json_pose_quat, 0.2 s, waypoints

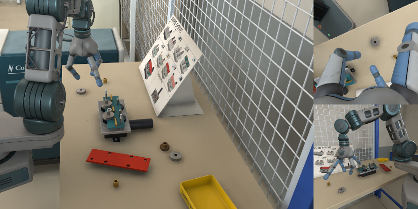R 468 246 114, 0 -1 -100, 100 5 0, 43, tips 0 -31 157, 124 0 138, 0 31 157, -124 0 138. Base. Camera 24 -908 773, 48 69 -54, 84 -54 6
{"arm": {"position": [0.468, 0.246, 0.114], "rotation": [0.002, 0.688, 0.726, -0.004], "gripper": 0.043, "thumb": [0.000, -0.031, 0.157], "index": [0.124, 0.000, 0.138], "middle": [0.000, 0.031, 0.157], "ring": [-0.124, 0.000, 0.138]}, "base": [0.000, 0.000, 0.000]}

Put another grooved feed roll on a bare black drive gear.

{"arm": {"position": [0.468, 0.277, 0.078], "rotation": [0.001, 0.632, 0.775, -0.001], "middle": [0.000, 0.030, 0.157], "ring": [-0.123, 0.000, 0.139]}}
